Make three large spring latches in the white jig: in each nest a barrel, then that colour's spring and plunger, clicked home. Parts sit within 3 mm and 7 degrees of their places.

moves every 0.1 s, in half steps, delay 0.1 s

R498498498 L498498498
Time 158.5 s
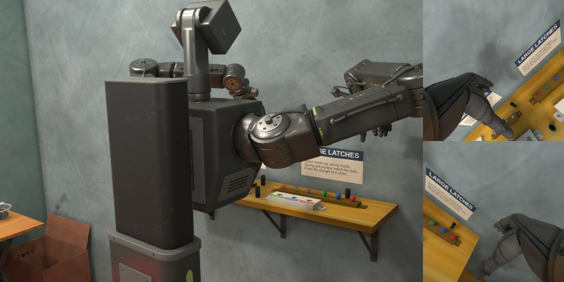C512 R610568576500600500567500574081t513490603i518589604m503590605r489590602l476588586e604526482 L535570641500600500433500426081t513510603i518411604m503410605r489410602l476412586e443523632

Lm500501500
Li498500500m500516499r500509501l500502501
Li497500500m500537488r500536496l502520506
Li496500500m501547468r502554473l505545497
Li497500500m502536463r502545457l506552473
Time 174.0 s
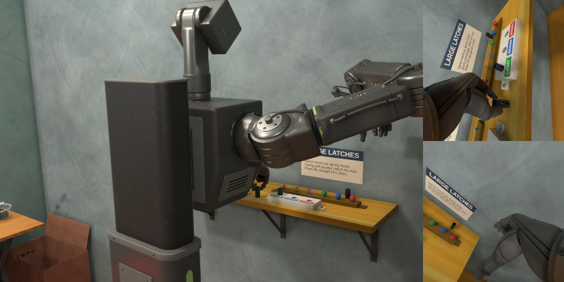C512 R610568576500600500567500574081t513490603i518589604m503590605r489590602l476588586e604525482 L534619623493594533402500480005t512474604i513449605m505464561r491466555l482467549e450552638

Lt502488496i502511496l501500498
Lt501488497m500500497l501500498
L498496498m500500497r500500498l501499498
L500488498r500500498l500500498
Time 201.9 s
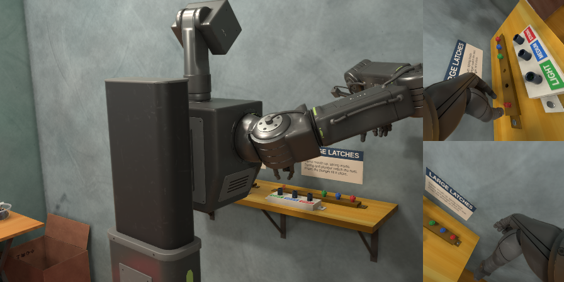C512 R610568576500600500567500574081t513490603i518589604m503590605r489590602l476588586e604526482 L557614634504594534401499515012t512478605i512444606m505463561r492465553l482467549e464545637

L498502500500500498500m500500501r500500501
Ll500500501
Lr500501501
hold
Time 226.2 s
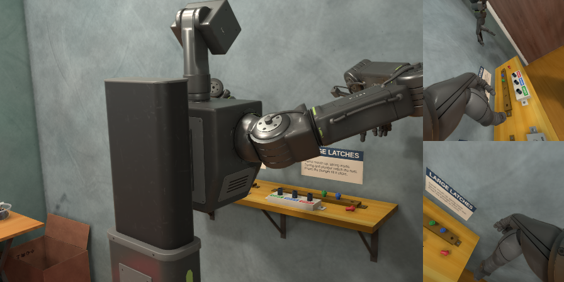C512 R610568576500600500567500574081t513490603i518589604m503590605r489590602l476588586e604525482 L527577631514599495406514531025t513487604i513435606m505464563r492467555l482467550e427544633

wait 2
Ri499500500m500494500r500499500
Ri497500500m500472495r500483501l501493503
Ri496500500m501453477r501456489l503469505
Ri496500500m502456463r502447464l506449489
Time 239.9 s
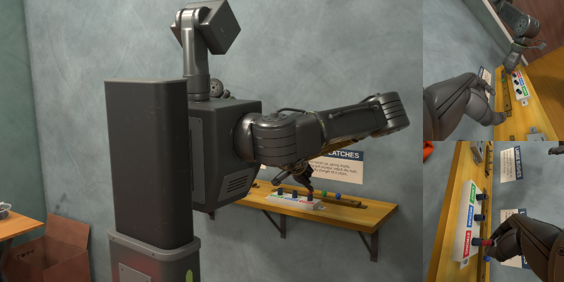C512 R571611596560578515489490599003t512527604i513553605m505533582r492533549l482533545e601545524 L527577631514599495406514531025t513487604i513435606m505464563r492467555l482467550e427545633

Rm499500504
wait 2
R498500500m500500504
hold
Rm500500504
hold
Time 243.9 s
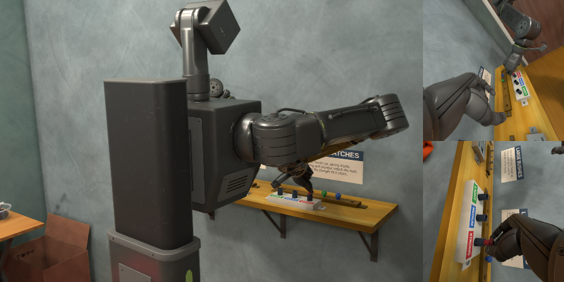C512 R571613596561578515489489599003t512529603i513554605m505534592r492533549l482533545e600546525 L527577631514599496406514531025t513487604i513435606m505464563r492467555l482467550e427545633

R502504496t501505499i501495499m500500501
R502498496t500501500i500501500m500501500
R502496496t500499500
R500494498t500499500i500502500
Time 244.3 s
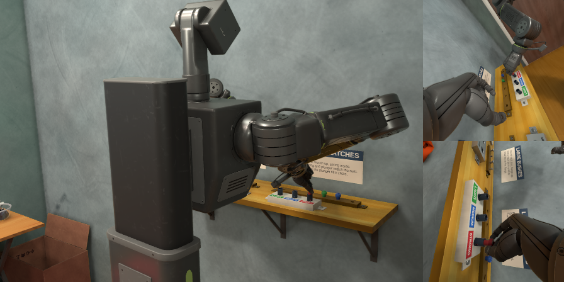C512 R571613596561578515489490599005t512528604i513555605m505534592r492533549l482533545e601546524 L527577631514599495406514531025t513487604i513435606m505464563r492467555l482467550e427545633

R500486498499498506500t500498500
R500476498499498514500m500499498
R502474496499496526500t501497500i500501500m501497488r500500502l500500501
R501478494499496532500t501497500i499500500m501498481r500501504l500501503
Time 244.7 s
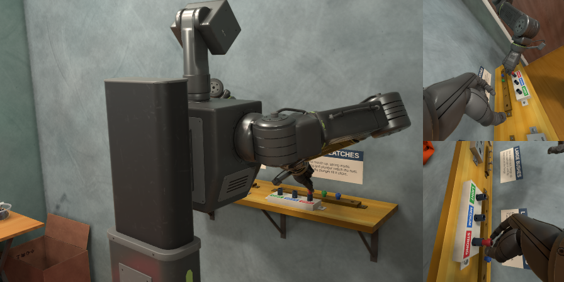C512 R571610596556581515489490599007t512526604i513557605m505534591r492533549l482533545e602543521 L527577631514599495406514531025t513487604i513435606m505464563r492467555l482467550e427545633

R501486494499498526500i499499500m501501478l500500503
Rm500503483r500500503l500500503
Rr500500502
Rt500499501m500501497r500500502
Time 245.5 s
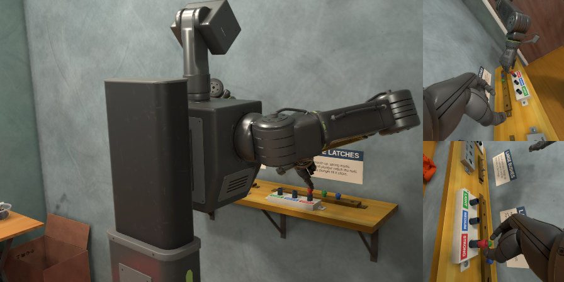C512 R571608596545588515489489599005t513526605i515553606m505533567r492534555l482533549e604542516 L527577631514599495406514531025t513487604i513435606m505464563r492467555l482467550e427545633

Ri503494500m500504508
Rm500503507
Rm500501505
Rm500500505
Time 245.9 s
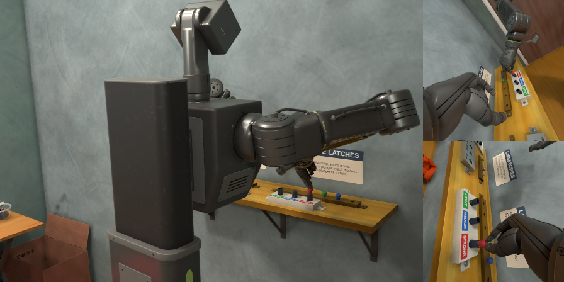C512 R571608596545588515489489599000t514533605i518547606m505537577r492534555l482533549e603542516 L527577631514599495406514531025t513487604i513435606m505464563r492467555l482467550e427545633

Rm500500504
Rm500500504
Rm500500504
Rm499500504
Rm499500504
Rm500501504
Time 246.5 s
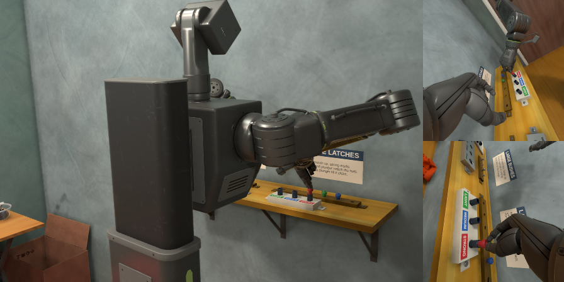C512 R571608596545588515489489599000t514533605i518547606m504537584r492534555l482533549e603542516 L527577631514599495406514531025t513487604i513435606m505464563r492467555l482467550e427545633

Rm500501504
R500498498500498502500m500501504
R502498496501498512500m500501504
R504498496499496526500m500501504
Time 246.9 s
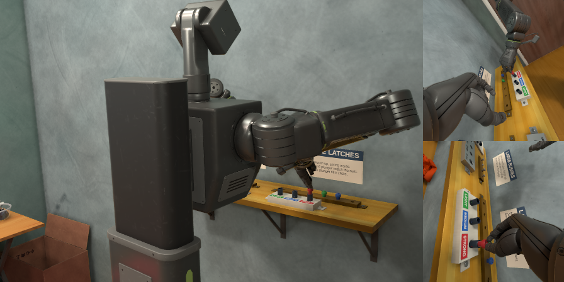C512 R571608596541590515489489599000t514533605i518547606m504539590r492534555l482533549e604542516 L527577631514599495406514531025t513487604i513435606m505464563r492467555l482467550e427545633

R504500496498496536500m500501504
R506500497498496538500m500501504
R504500496498496540500m500502504
R506498499500494540500m500502504
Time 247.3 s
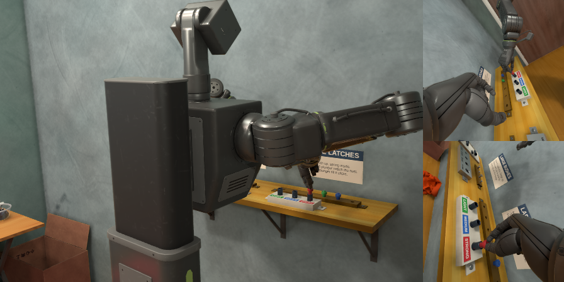C512 R571609596523596514489488599000t514533605i518547606m504540594r492534555l482533549e606543509 L527577631514599495406514531025t513487604i513435606m505464563r492467555l482467550e427545633

R504498498500494540500m499502504
R506500499500496538500m499502504
R504502498499498526500m500502504
R502504498m500503504
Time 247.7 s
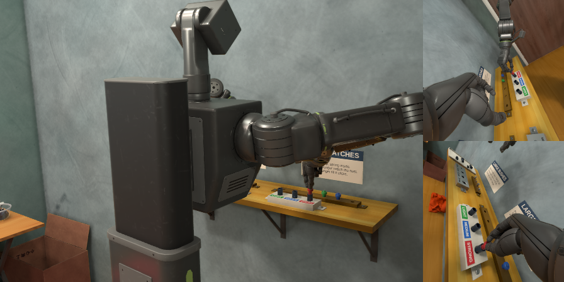C512 R572609596500599514489486598000t514533605i518547606m504543600r492534555l482533549e607543504 L527577631514599495406514531025t513487604i513435606m505464563r492467555l482467550e427545633

R500508498m500503504
R498510498m500503503
R500512498m500504503
R500514498t499499500i499499499m499505504
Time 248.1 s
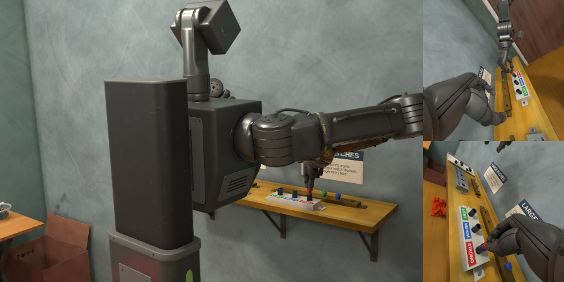C512 R571610596499599515489485598001t514533605i518548606m504546603r492534555l482533549e607543504 L527577631514599496406514531025t513487604i513435606m505464563r492467555l482467550e427544633

R500516496i498498499m499505504
Rt498498500i498496498m499505503
R500514496t498497500i499495498m500506504
Rt497497500i500494498m501507504
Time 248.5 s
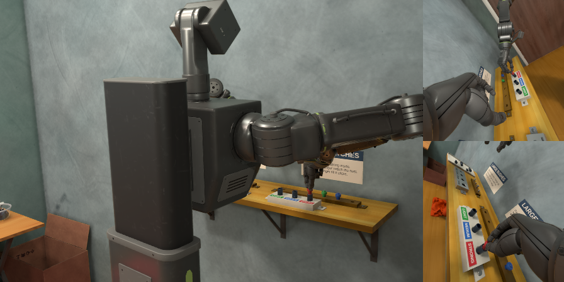C512 R571610596499599515489485598002t513533604i517548605m503546604r492534555l482533549e607544504 L527577631514599496406514531025t513487604i513435606m505464563r492467555l482467550e427545633

hold
Rt499502500i501499500m500502501
Rt500504500i501498500m500504502
Rt501506500i501496500m500505503
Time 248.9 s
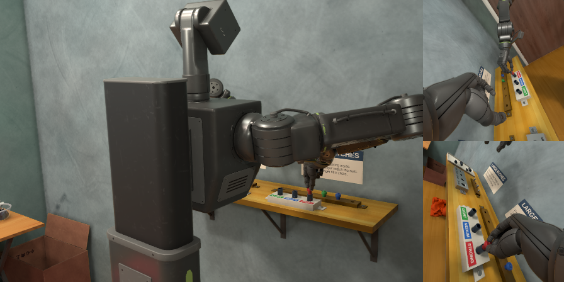C512 R572610596499599515489485598003t511532604i518548605m503547604r492534555l482533549e607544504 L527577631514599495406514531025t513487604i513435606m505464563r492467555l482467550e427545633

R501516494504500500500t502506500i501494500
R501518494510500501500t502506499i500494499m499504503
R501518494510500503500i499493497m499503503
hold
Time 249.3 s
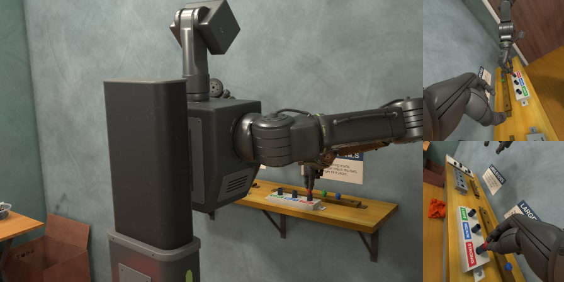C512 R572610595498598521489479597000t511535605i519546606m503549605r492534555l482533549e608547501 L527577631514599496406514531025t513487604i513435606m505464563r492467555l482467550e427545633

hold
R500518498498500500500t501497499i499496498m500499500
Rt501495499m501498500
Rt501493498
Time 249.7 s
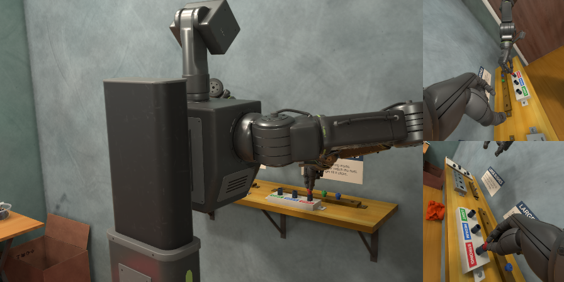C512 R571610596498598521489479597002t511532604i518544604m503548605r492534555l482533549e608547501 L527577631514599495406514531025t513487604i513435606m505464563r492467555l482467550e427545633

R500516496t501496498
R501516494t501499500m501499501
R501516492t500503501
Rm501499502
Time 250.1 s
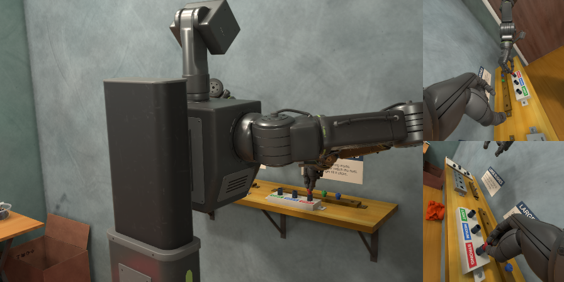C512 R571610596498598521489478597003t512530604i518544605m503548605r492534555l482533549e608547501 L527577631514599495406514531025t513487604i513435606m505464563r492467555l482467550e427545633

Rt500503501
R501518494m501498502
Rm501497501
hold
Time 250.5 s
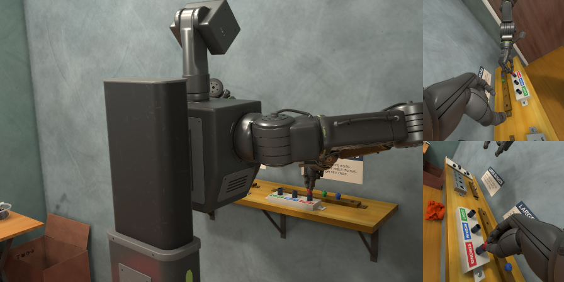C512 R572610595498598522489478597002t512532604i518544605m504548606r492534555l482533549e608547500 L527577631514599496406514531025t513487604i513435606m505464563r492467555l482467550e427545633

R500500498500500500500t500501500m500496500
Rt500502500
hold
Rt500502500m500497499
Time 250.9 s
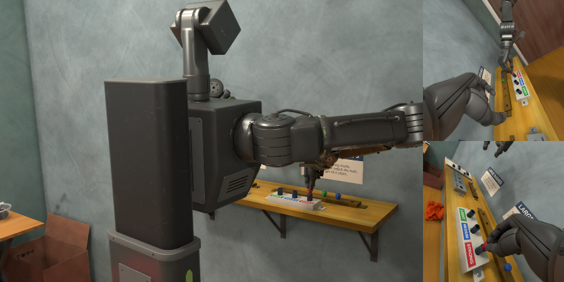C512 R572610596498598522489478597000t512533605i518543604m503547606r492534555l482533549e608547500 L527577631514599495406514531025t513487604i513435606m505464563r492467555l482467550e427545633

Rm500499498
Rt500503499m500501498
R498508498498500500500t500503498m501503499
R496516496496500500500m501503498
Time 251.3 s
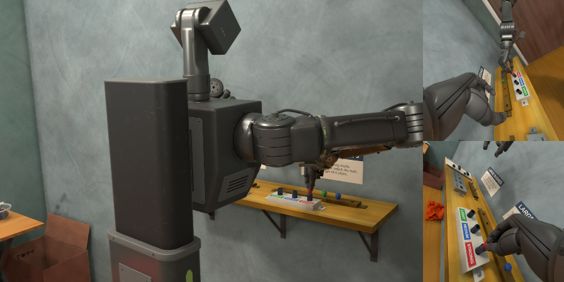C512 R572610595498598522489478597000t512534604i518543604m503548605r492534555l482533549e608547500 L527577631514599496406514531025t513487604i513435606m505464563r492467555l482467550e427545633

R496520496494500499500m501502499
R496520496t501501499m501500500
R500518496m500497501
Rt501499501
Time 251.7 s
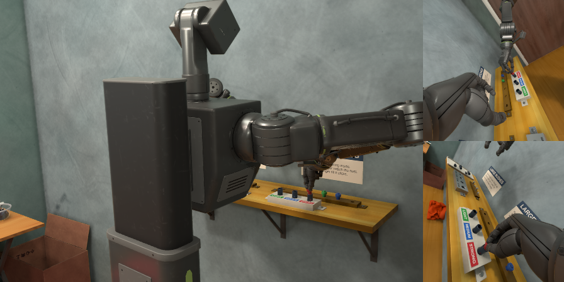C512 R571610595498598520489480597001t512533604i518543604m504550604r492534555l482533549e608547501 L527577631514599496406514531025t513487604i513435606m505464563r492467555l482467550e427544633

Rm499493500
Rt501500502m499493500
R502518496t501502501m499493500
Rt501504500m500494500
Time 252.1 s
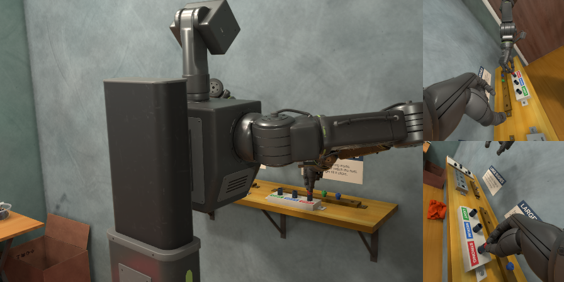C512 R571611595498598520489480597000t513531606i518542603m502546604r492534555l482533549e608548501 L527577631514599495406514531025t513487604i513435606m505464563r492467555l482467550e427545633

R500514498t501506499m501496501
hold
hold
R500514496
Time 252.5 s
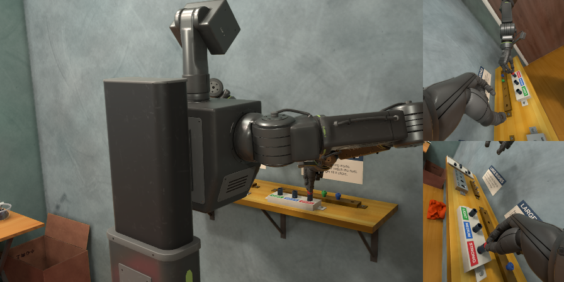C512 R571611595498598520489480597000t513532606i518542604m503545605r492534555l482533549e608548501 L527577631514599496406514531025t513487604i513435606m505464563r492467555l482467550e427545633

hold
hold
hold
R498508496t500500499m500501500
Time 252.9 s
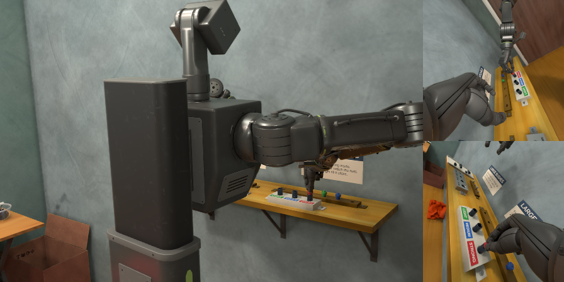C512 R571611595498598520489480597000t513533606i518542604m503546605r492534555l482533549e608547501 L527577631514599496406514531025t513487604i513435606m505464563r492467555l482467550e427545633

R498502496t499500500m500501500
R500496498t500499500i500501500m500499500
R500490498t500498500i500502500m500499500
R498486498t500497500i500503500
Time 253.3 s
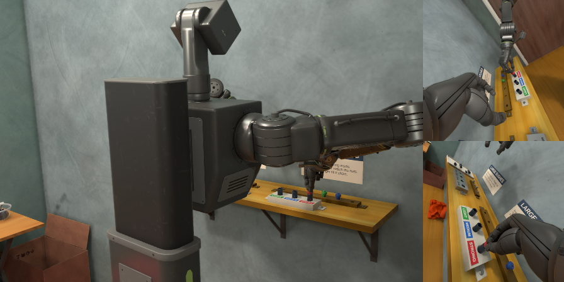C512 R572611595498598519489481598000t513532606i518543604m503546606r492534555l482533549e608547501 L527577631514599495406514531025t513487604i513435606m505464563r492467555l482467550e427545633

R500482498t500496500i500505501m500496496
R510480501499500494500t500491499i499512501m502487478
R521480508497502486500t500487499i498517501m502488470
R537482514495502473500t500488499i498515501m502494469l500500501
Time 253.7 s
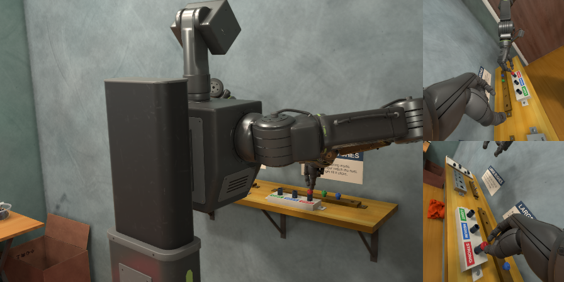C512 R573607596501598519488482598008t513524605i517554605m505534586r492534555l482533549e607544501 L527577631514599496406514531025t513487604i513435606m505464563r492467555l482467550e427545633

R550488519494504465500i497508500m500501480
R560494522492504459500i497502500
R562500523492504457500m500502494l501500500
R562508523493504455500m500502496
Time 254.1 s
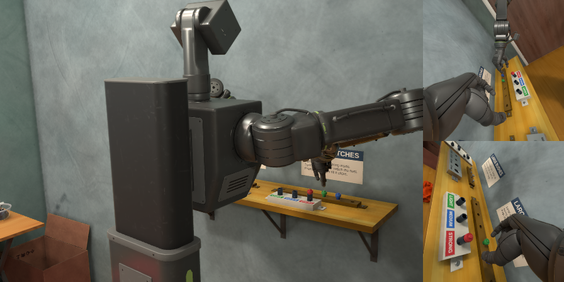C512 R583606599523596514487489599020t513516605i513562605m505535565r492534555l482533550e606540506 L527577631514599495406514531025t513487604i513435606m505464563r492467555l482467550e427545633

R558514520493504455500t499500500i499500500
R546520517493504455500
R535524514492504457500
R521524508494504463500e487508543
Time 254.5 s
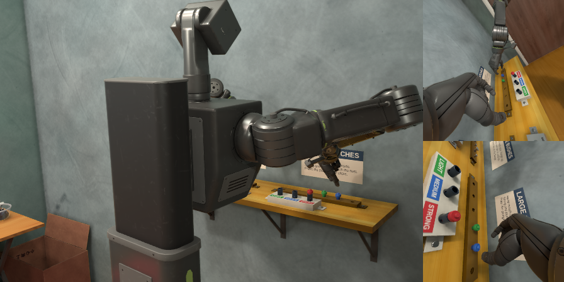C512 R593609603548587509488497599021t512516605i513562605m505536563r492534555l482533550e604540513 L527577631514599496406514531025t513487604i513435606m505464563r492467555l482467550e427545633

R510520503495502473500e488502535
R502510500498502484500
hold
hold
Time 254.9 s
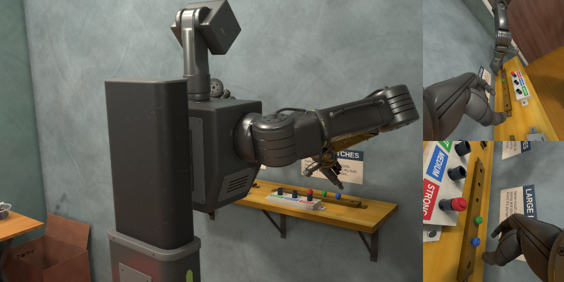C512 R595612603558581506489501599021t512516605i513562605m505536563r492534555l482533550e603540518 L527577631514599495406514531025t513487604i513435606m505464563r492467555l482467550e427545633

hold
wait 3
R500514498t500505500i500496500
R500528500
R500540500502500500500t500505500i500495500
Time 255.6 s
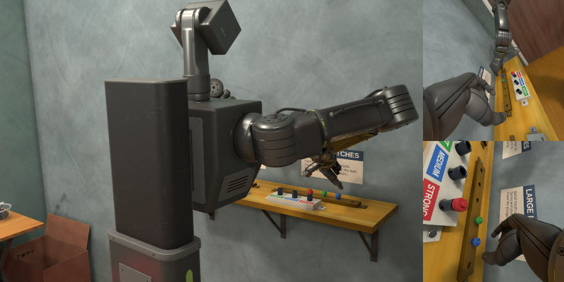C512 R595613603558581506489501599018t512518605i513561605m505536563r492534555l482533550e603542518 L527577631514599495406514531025t513487604i513435606m505464563r492467555l482467550e427545633

R500540500t500505500i500495500
R498530498t500504500
R498518498t500504500i500495500
Rt500504500i500495500
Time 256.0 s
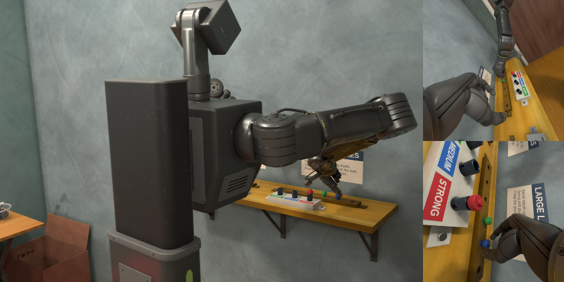C512 R595619604558581507489500599009t512524605i513555605m505536563r492534555l482533550e603546519 L527577631514599495406514531025t513487604i513435606m505464563r492467555l482467550e427545633

Rt500505500i500495500
Rt501500500
Rt501504499i501496499m500500499
Rt501509497i501491497m500500498r500500498l500500498
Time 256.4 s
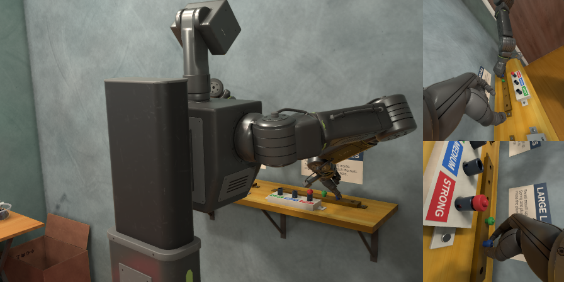C512 R595620604558581507489500599007t512525605i513553606m505536563r492534555l482533550e603546520 L527577631514599495406514531025t513487604i513435606m505464563r492467555l482467550e427545633

Rt501513496i502489496m500500497
Rr500500497
Rt501513496i502488496m500500497l500500498
Rr500500498
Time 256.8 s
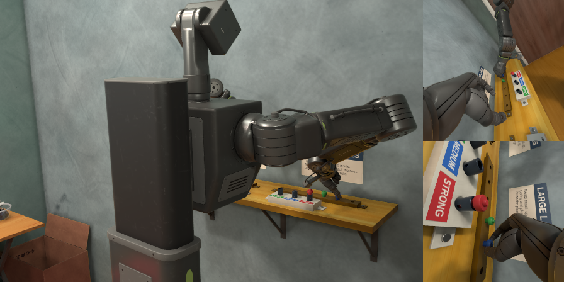C512 R595620604558581507489500599005t513526604i513552605m505537560r492534553l482533548e603546520 L527577631514599495406514531025t513487604i513435606m505464563r492467555l482467550e427545633

Rm500498500r500500498
Rm500500503l501500499
hold
Rm500500503
Rm500501503
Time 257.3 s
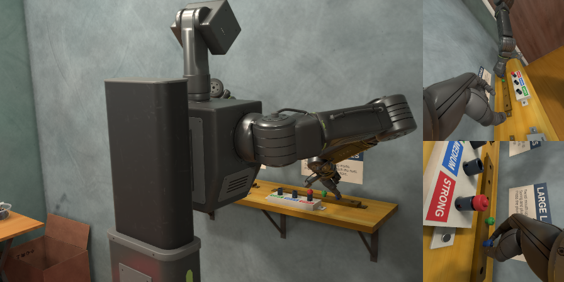C512 R595620604558581507489500599005t513526604i513552605m505536561r492534551l483533546e603546520 L527577631514599495406514531025t513487604i513435606m505464563r492467555l482467550e427545633

Rm500501503
Rm500501503
hold
hold
hold
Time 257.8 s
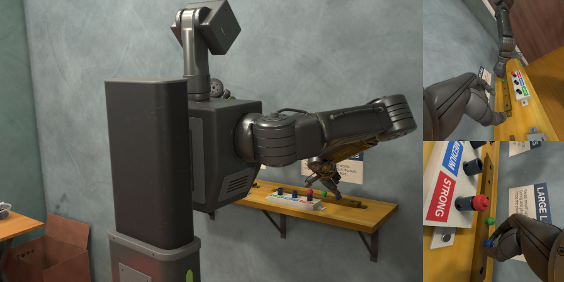C512 R595620604558581507489500599006t513526604i513552605m505537565r492534551l483533546e603546520 L527577631514599495406514531025t513487604i513435606m505464563r492467555l482467550e427545633

R500490498m500498503
R498476498
R488454497m500498503
R470438499m500498504
R438436499
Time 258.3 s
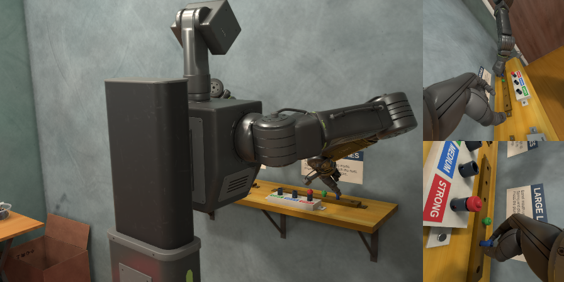C512 R593614604558581507489500599004t513526604i513552605m505534569r492534551l483533546e603542519 L527577631514599495406514531025t513487604i513435606m505464563r492467555l482467550e427545633

R407446502m499499504
R385464504502500500500
R379480503
R385496504502500502500e461494568
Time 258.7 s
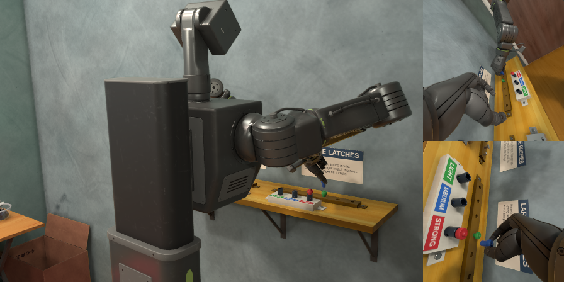C512 R578606604558581507489499599004t513526604i513552605m505533573r492534551l483533546e598538527 L527577631514599495406514531025t513487604i513435606m505464563r492467555l482467550e427545633

R401506502502500502500e455486568
R430512501e462486552
R458516498502500502500
R480512498
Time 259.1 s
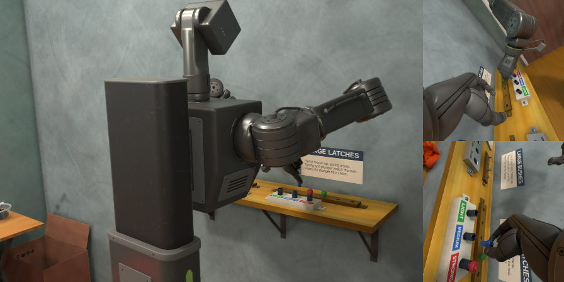C512 R562607605558581508489498599004t513526604i513552605m504534573r492534551l483533546e592536536 L527577631514599495406514531025t513487604i513435606m505464563r492467555l482467550e427545633

hold
hold
hold
hold
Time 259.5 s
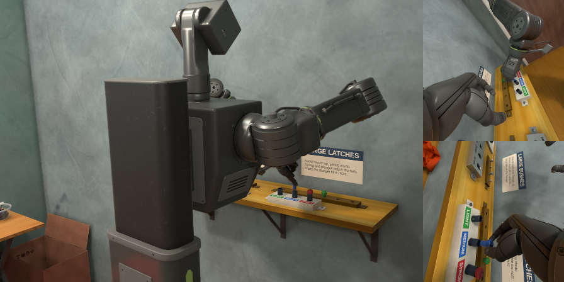C512 R560609605557582508489498599004t513526604i513552605m504534573r492534551l483533546e591537537 L527577631514599495406514531025t513487604i513435606m505464563r492467555l482467550e427545633

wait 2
R500502496502500498500m500499504e495500506
R500506496504500496500e491494509
R500508496504500496500m500499504e489490511
R500508498m500500504e487486511
R502506498m500500504
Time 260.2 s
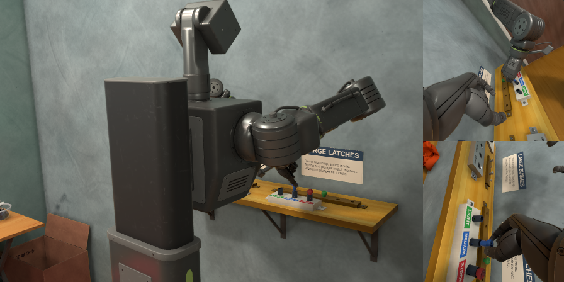C512 R560610605558581510489496599003t513526604i513552605m504533578r492534551l483533546e590536538 L527577631514599495406514531025t513487604i513435606m505464563r492467555l482467550e427544633

R500506498m500500504
hold
hold
hold
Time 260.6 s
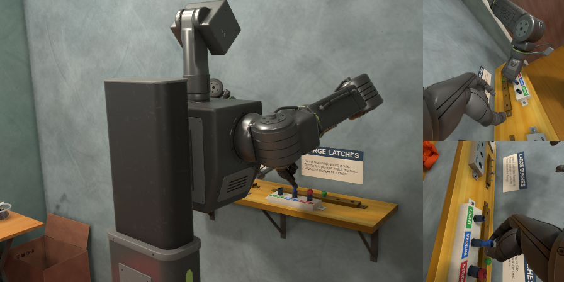C512 R561611605558581510489496599003t512526604i513552605m505533582r492534551l483533546e589535539 L527577631514599495406514531025t513487604i513435606m505464563r492467555l482467550e427545633

R500504498m500500502
R502506498
R502508496m500500502
Rm500500502
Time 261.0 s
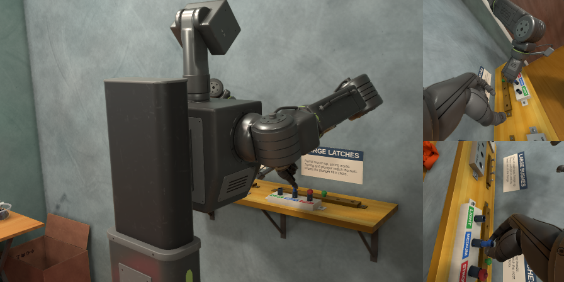C512 R561611605558581510489496599003t511527604i513552605m505533585r492534551l483533546e589536539 L527577631514599495406514531025t513487604i513435606m505464563r492467555l482467550e427545633

Rm500500502
Rt503512496m500500502
hold
hold
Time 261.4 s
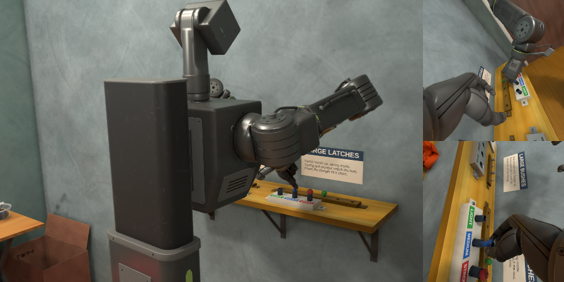C512 R561612605558581510489495599003t511527604i513552605m505533587r492534551l483533546e589536539 L527577631514599495406514531025t513487604i513435606m505464563r492467555l482467550e427545633

R502506496m500501502
R502508496
Rm500501502
R502508496m500500502
R502510496500500500500m500500502
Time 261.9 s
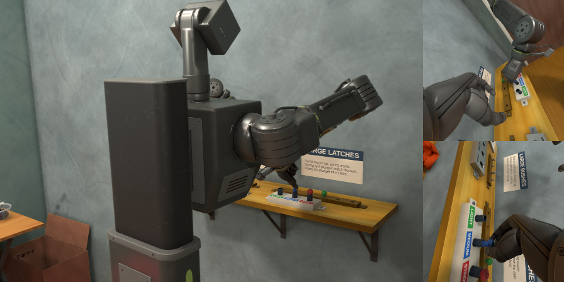C512 R561612605558581510489495599003t511527604i513552605m505534589r492534551l483533546e589536539 L527577631514599495406514531025t513487604i513435606m505464563r492467555l482467550e427545633

Rm500500502
R502510496
hold
hold
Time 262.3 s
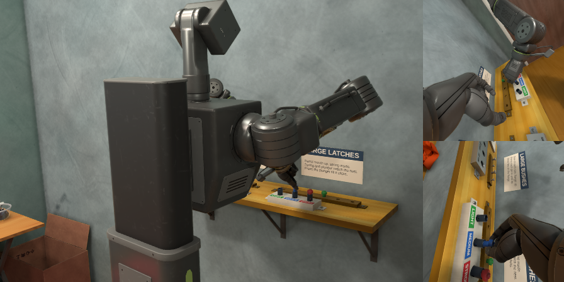C512 R561613605559580511489495599003t510527604i513552605m505534591r492534551l483533546e589537539 L527577631514599495406514531025t513487604i513435606m505464563r492467555l482467550e427545633

Rm500501503
Ri502491498
Rt503509497i501494498m499501502
R500502498t501503499i500498499m500501500
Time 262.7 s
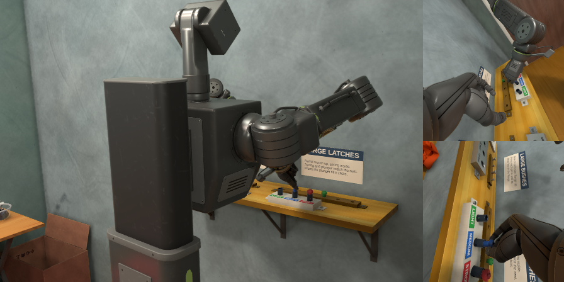C512 R561613605559580511489495599004t510527604i513553606m505534592r492534551l483533546e589537539 L527577631514599495406514531025t513487604i513435606m505464563r492467555l482467550e427545633

R500498498t500499500i500500499m500500499
R500494498t500498500i500501500
R500492498t500498500i500501500
R500484496501500506500t500498500i500502500
